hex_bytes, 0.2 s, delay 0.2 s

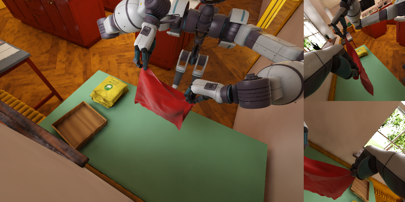R -25 446 513, -9 98 -17, -47 -19 -86, 0, tips 20 50 153, 31 62 155, 5 59 154. L 202 525 386, -10 98 19, 86 18 -47, 0, tips 20 -47 154, 31 -61 154, 6 -61 155. Base. Camera 974, 2 82 58, 100 -2 0

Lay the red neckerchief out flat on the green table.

800800800800800800FFF8008008008008008008008008007DB7D790E83282C6B4FF3800800800800800800800800800800800800
